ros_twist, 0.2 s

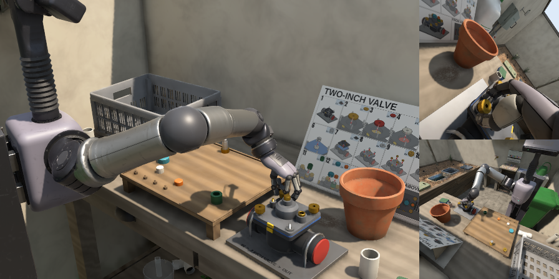R 517 -320 119, 0 0 -100, 34 -94 0, 28, tips 11 18 104, 20 59 105, 5 59 105, -8 34 52. Base. Camera -179 -1133 768, 47 78 -42, 85 -53 -4

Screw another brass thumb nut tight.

twist: {linear: {x: -0.002, y: 0.003, z: -0.002}, angular: {x: 0.01, y: 0.01, z: 1.90}}
gripper: {position: 0.028}
thumb: {thumb_x: 0.003, thumb_y: 0.007, thumb_z: 0.000}
index: {index_x: 0.000, index_y: 0.000, index_z: 0.000}
middle: {middle_x: 0.000, middle_y: 0.000, middle_z: 0.000}
ring: {ring_x: 0.000, ring_y: 0.000, ring_z: 0.005}
cmd_vel: {linear: {x: 0.000, y: 0.000}, angular: {z: 0.00}}
